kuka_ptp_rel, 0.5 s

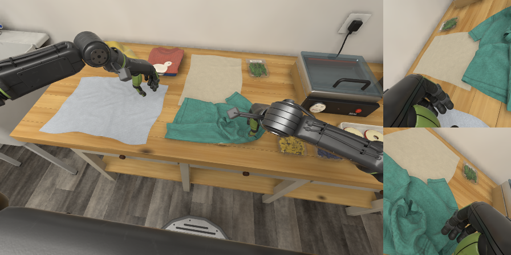R joints 55 44 -73 121 28 -86 75, 467 -142 917, 0 0 -100, 100 -5 0, 32, tips 14 23 124, 21 70 125, 4 70 125, -13 71 122, -28 73 109. L joints 77 59 -82 100 81 -50 2, 536 224 975, 0 -1 -100, -78 63 -1, 26, tips 15 -26 124, 21 -66 125, 4 -67 125, -12 -67 122, -28 -69 110. Torso joints 470. Base. Head 8 56. Camera 106 10 1427, 55 8 -83, 14 -99 0

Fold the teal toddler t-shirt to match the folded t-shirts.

R: PTP_REL {A1 -4.27, A2 -3.06, A3 -1.91, A4 -3.94, A5 -6.62, A6 -1.01, A7 5.74}
R: GRIP(32.6)
